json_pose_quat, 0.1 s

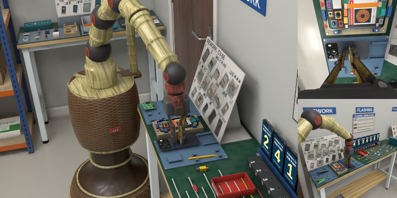R 696 136 835, -1 0 -100, 14 99 0, 13. Base. Camera 2009 -394 1782, -84 27 -48, 34 94 -7
{"arm": {"position": [0.696, 0.136, 0.835], "rotation": [0.004, -0.072, -0.997, -0.002], "gripper": 0.013}, "base": [0.000, 0.000, 0.000]}

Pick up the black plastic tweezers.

{"arm": {"position": [0.696, 0.136, 0.838]}}
